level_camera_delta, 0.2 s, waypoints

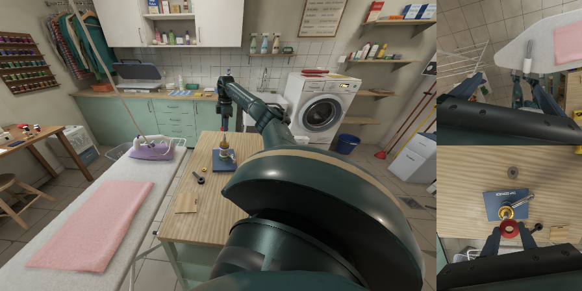R 32 330 677, -1 100 -1, 19 -1 -98, 38. L -515 137 -149, 0 100 0, 53 0 85, 110. Base. Head -58 33. Camera 564, 0 55 84, 100 0 0

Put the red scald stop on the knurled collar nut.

R501513507501501499492 L500500500
